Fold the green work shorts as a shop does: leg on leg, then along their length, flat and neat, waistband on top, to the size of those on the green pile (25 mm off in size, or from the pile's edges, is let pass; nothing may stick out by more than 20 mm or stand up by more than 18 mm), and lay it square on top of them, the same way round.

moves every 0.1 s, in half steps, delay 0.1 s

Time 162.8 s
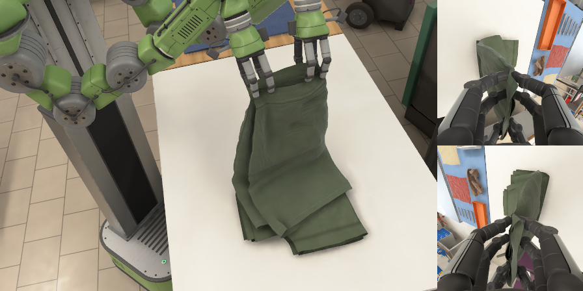C548 R503669441524587458476547585001t518497647i518514647m482510648r482493648e422655458 L534670449504588453524453415001t519508644i518491645m482491644r482507644e476662504

R505498472 L505498472 B488508499
R507498471499498498500 L507498471499498498500 B487509499
R507496471 L507496471 B487509499
R505498468 L506498469 B486510499
R506496469 L506496469 B486510499
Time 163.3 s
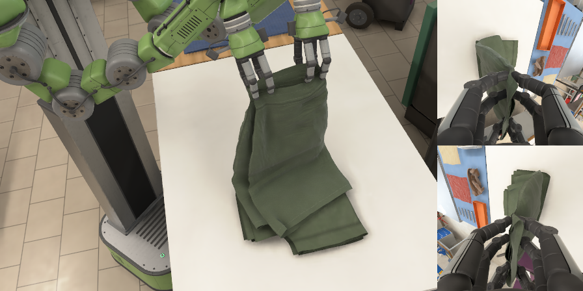C548 R503670440525587458476548585001t518497647i518514647m482510648r482493648e422656462 L534670448505588453524453415001t519508644i518491645m482491644r482507644e476661507

R507498467 L506498469 B486510500
R508496468 L506496469 B486510499
R508498468 L508498468 B486510499
R507498467 L508498468 B486511499
R506498469 L507498471500498500500 B486510500
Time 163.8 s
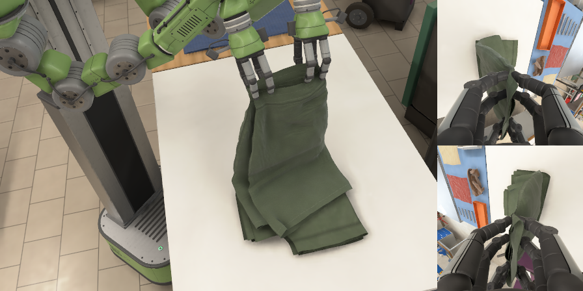C548 R503670440525587458476548585001t518497647i518514647m482510648r482493648e422656466 L534670448505588453524453415001t519508644i518491645m482491644r482507644e477660510

R505498472 L505498472 B487509499
R506496474500498500500 L505496472 B487509499
R504496470 L503496473 B488509499
R503498473 L505498476 B489508499
R503498477 L504498479 B490507499
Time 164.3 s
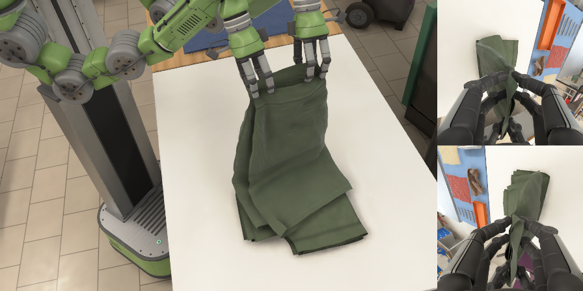C548 R503670440524587458476548585001t518497647i518514647m482510648r482493648e421655470 L534670448505588453524453415001t519508644i518491645m482491644r482507644e477657513

R504498479 L503498480 B491506500
R502498483 L501498481 B492506500
R499496487 L499498487 B493505500
R499496487 L500496488 B494504499
R500498491 L501498493 B496503499
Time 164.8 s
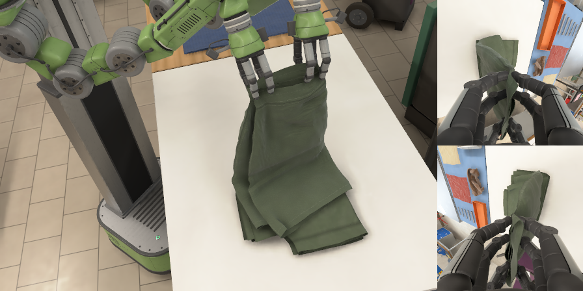C548 R503670440524587458476548584001t518497647i518514647m482510648r482493648e421655473 L534670449505588453524453415001t519508644i518491645m482491644r482507644e476656515

R497498495 L497498495
L498498497 B499501500
R496498497
hold
hold
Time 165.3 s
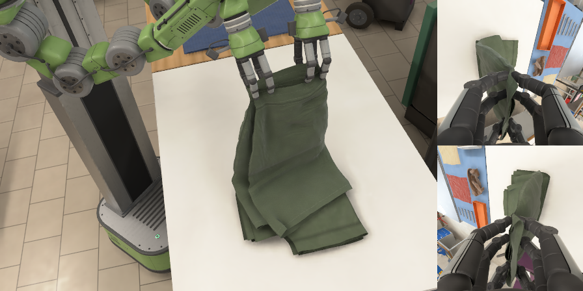C548 R503670440524587458476548585001t518497647i518514647m482510648r482493648e421655473 L534670448505588453524453415001t519508644i518491645m482491644r482507644e477655515

hold
hold
L496498500
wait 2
R489518518503500501500 L489518518503500501500
R483538535505500502500 L483536535505500502500
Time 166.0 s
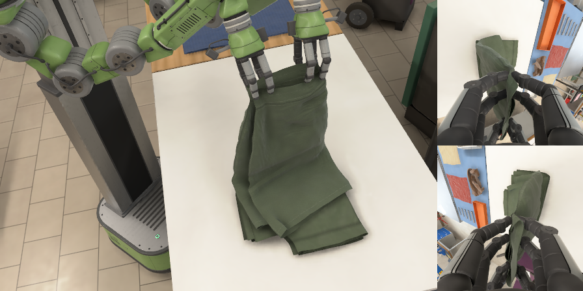C548 R503670440524587458476548585001t518497647i518514647m482510648r482493648e421656473 L534670448505588453524453415001t519508644i518491645m482491644r482507644e476656516

R479548544506500503500 L477548545508500502500
R479544544508500502500 L477546545508500502500
R479546544508500502500 L479548544508500502500
R479548544508502502500 L481548543506500503500
R481548543508502502500 L480548541508500502500
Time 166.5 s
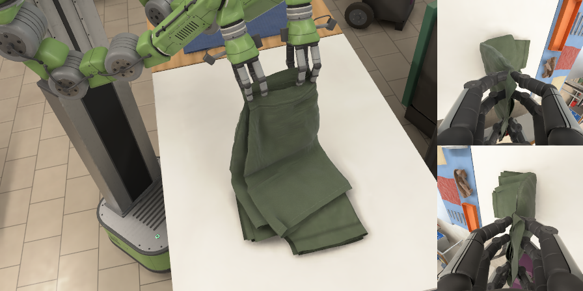C548 R498682452523590463475542587001t518497647i518514647m482510648r482493648e416664477 L529682460504591458525459413001t519508644i518491645m482491644r482507644e471667522

R480548541509500504500 L480550541508502502500
R481546540506500503500 L480548541508502502500
R480546539506500503500 L481546540506500503500
R482546538505500502500 L482546538506500503500
R482548538505500502500 L482546538505500502500
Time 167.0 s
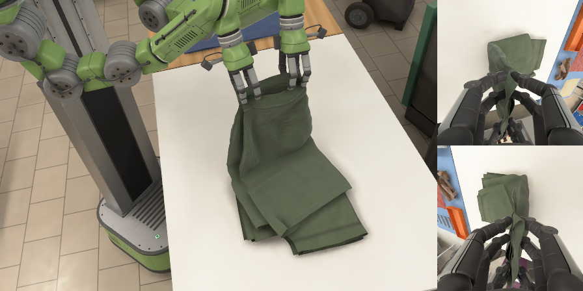C548 R494695462520593469475536590001t518497647i518514647m482510648r482493648e412672481 L525695470501593463526464410001t519508644i518491645m482491644r482507644e465675528

R483548539505500502500 L482548538507500501500
R482546538507500501500 L482546538507500501500
R480546539507500501500 L482546538506500503500
R480546539508500502500 L483546539506500503500
R482546538 L483546539505500502500
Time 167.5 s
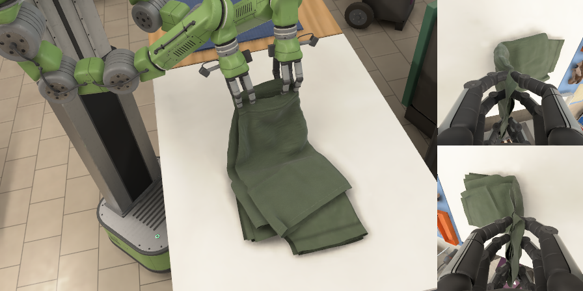C548 R490707472519594473474531592001t518497647i518514647m482510648r482493648e408681483 L521707480500595468526469409001t519508644i518491645m482490644r482507644e460682534

R484544537505500502500 L483544535505500502500
R488528523 L488528523505500502500
hold
R497498499
L496498497
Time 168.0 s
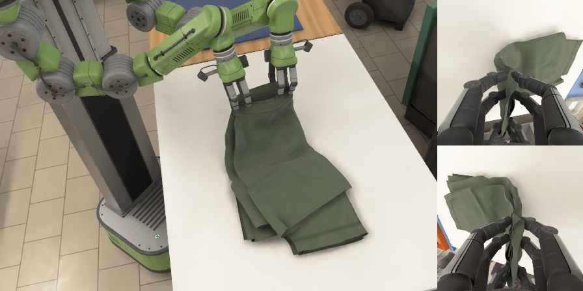C548 R488715478518595476474528592002t518497647i518514647m482510648r482493648e406684485 L519715486499596471526473408001t519508644i518491645m482490644r482507644e457686537

hold
hold
hold
R498496501
hold
hold
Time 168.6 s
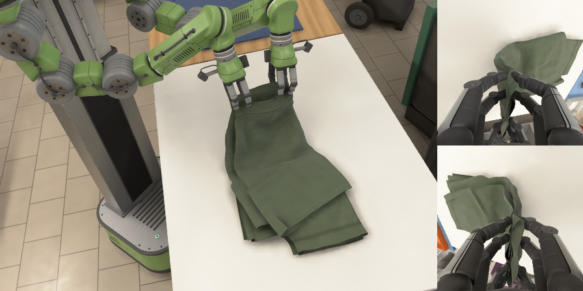C548 R488715478518595476474528592002t518497647i518514647m482510648r482493648e406684485 L519715486499596471526473407001t519508644i518491645m482490644r482507644e456686537

hold
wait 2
B499501500
B493504500
B483510500
B472517500
